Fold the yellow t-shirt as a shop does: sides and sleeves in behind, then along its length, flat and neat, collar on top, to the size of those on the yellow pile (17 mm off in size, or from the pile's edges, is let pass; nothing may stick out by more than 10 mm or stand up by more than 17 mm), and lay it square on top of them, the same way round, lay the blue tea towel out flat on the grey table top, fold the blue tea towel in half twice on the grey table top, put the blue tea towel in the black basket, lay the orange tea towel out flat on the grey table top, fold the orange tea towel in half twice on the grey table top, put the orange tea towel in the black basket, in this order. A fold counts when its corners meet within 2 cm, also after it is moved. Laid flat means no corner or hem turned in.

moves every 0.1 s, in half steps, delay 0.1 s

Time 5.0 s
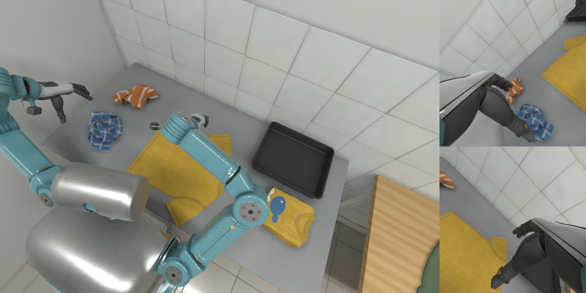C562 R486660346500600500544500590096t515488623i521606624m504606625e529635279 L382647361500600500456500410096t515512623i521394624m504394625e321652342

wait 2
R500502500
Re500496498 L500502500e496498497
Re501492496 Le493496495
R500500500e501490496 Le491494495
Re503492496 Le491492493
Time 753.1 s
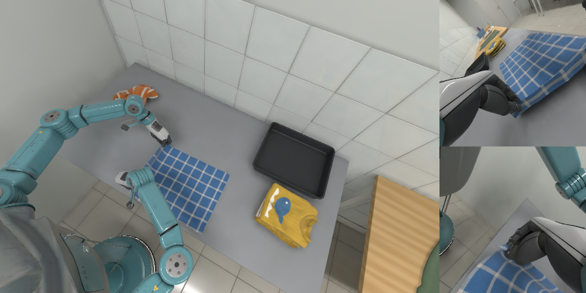C562 R420711310501600499410501544000t516541622i521555624m504556624e479668242 L446710363500600500410500544000t515462626i520447626m504448626e359667356

hold
hold
R500498500502500502500 L500498500
R503490496 L503490496502500500500
R507478491501500504500 L507480493504500503500
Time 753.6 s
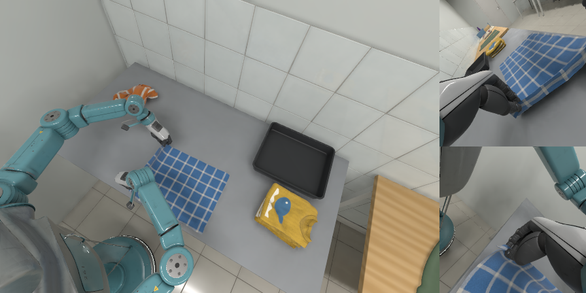C562 R420710310500600500410501544000t516541622i521555624m504556624e479668242 L446710363500600500410500544000t515462626i520447626m504448626e359667356

R510466487503500507500e519482483 L510468487503500505500
R510460485503500507500e521480479 L513460484503500507500
R513456484503500507500e519486479 L513456484503500507500
R513456484503500507500 L512460486503500507500
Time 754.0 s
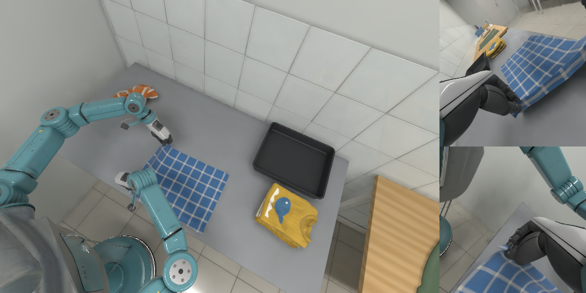C562 R422705309497600501410497544000t516541622i521555624m504556624e483665239 L448704361497600502410497544000t515461626i520447626m504448626e361664356

R510462485503500507500 L512466488503500505500
R508472489503502507500 L508474489503500505500
R503486494 L505484495
R502496498500500500500
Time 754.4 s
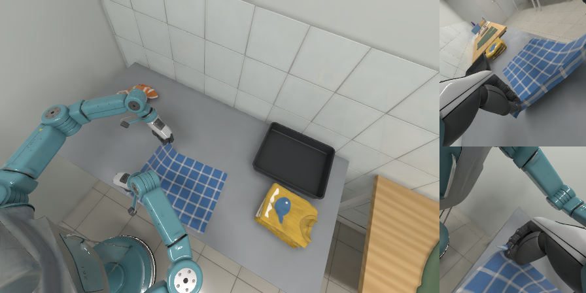C562 R424696305492600504411491544000t516541622i521555624m504556624e486663235 L450696358493600504411492544000t515461626i520447626m504448626e365660355

R500500502
hold
hold
B500499500
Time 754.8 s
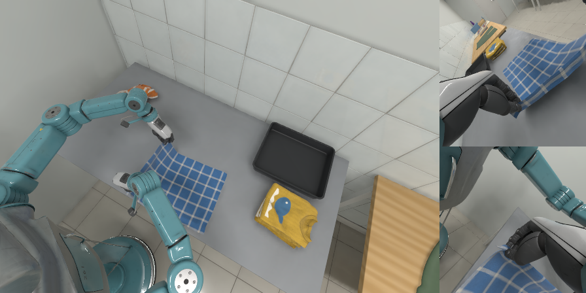C562 R424695305492600505411491544000t516541622i521555624m504556624e486663235 L450695358492600505411491544000t515461626i520447626m504448626e366659355

B504492500
B511481500
B518470500
B523460500
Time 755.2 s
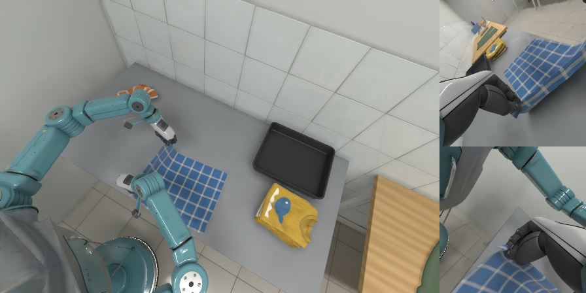C562 R428695304492600504411491544000t516541622i521555624m504556624e490663233 L454695357493600505411491544000t515461626i520447626m504448626e370659353

B527453501
B529449501
B530448500
B529451500
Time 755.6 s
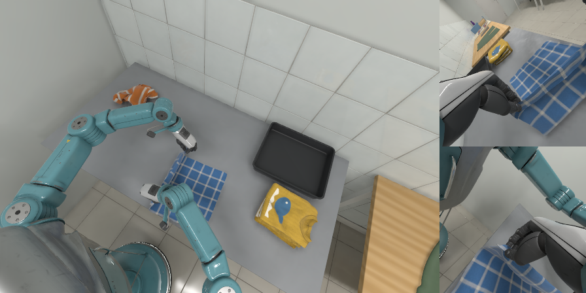C562 R453695294492600504411491544000t516541622i521555624m504556624e511663225 L479695347492600505411491544000t515461626i520447626m504448626e391659345

B525457500
B520465500
B514475500
B508487500
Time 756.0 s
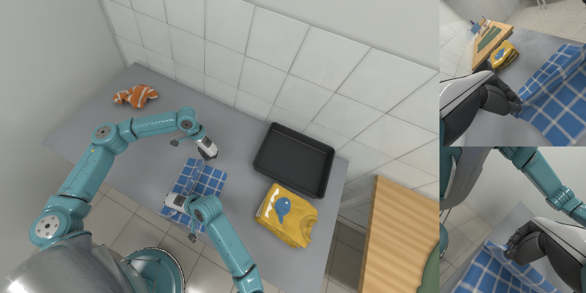C562 R473695287492600505411491544000t516541622i521555624m504556624e533663217 L498695340492600505411491544000t515461626i520447626m504448626e412659337

hold
hold
hold
hold
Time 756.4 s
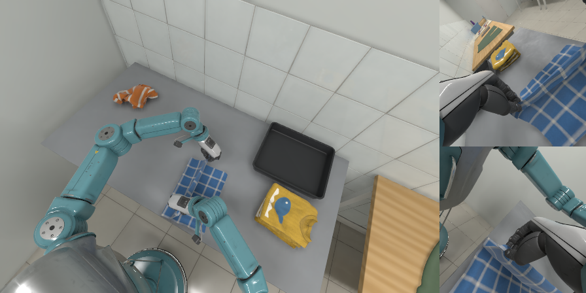C562 R474695287492600504411491544000t516541622i521555624m504556624e536663216 L500695339492600505411491544000t515461626i520447626m504448626e416659336

hold
hold
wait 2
R496496501 L496496501
R492488503 L487488504
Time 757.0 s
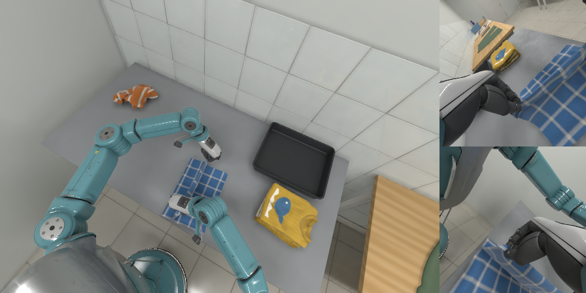C562 R474695286492600504411491544000t516541622i521555624m504556624e536663216 L500695339492600505411491544000t515461626i520447626m504448626e416659336

R481478503498498498500 L475478508498498498500
R473470506 L464470511
R464468509498496498500 L456468514498498498500
R462470511498496498500 L454470513498496498500
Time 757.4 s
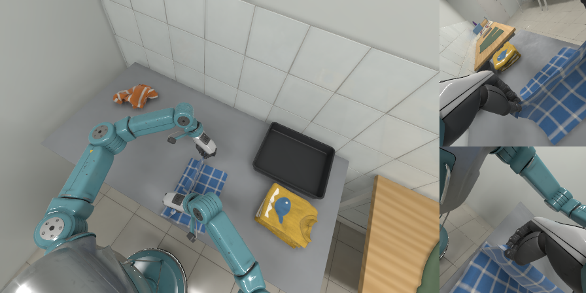C562 R470690288493600504410492543000t516541622i521555624m504556624e534660219 L494690341494600504410493543000t515461626i520447626m504448626e411658337

R460478512499498496500 L451478515498496498500
R460484512499498496500e474466524 L451486515498498498500
R458494514498498498500e472460522 L451494517496498497500
R455498516498498498500e468460524 L449500519496498497500
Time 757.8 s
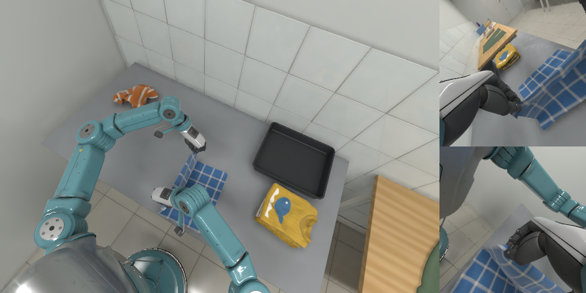C562 R461686290496600502409495541000t516541622i521555624m504556624e529654225 L484686344496600502409495541000t515461626i520447626m504448626e402657338

R453502515499498496500e464462525 L447502518499498496500
R451504517e460462526 L449504519499498496500
R451504517501498496500e458468524 L451506517
R455506516499498496500e458482524 L453506515498500498500
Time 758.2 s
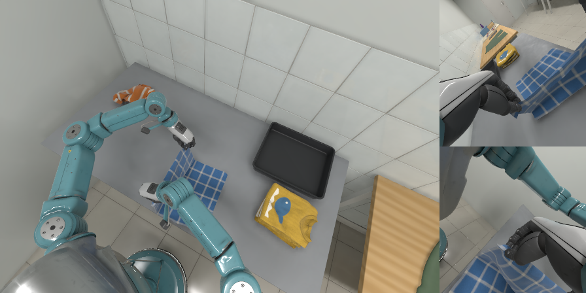C562 R451687294498600501408498540000t516541622i521555624m504556624e521646230 L473686348499600501408498540000t515461626i520447626m504448626e391658337

R466506511e469494518 L466506513498500498500
R479504507 L478506509
R492502503 L491502505
hold
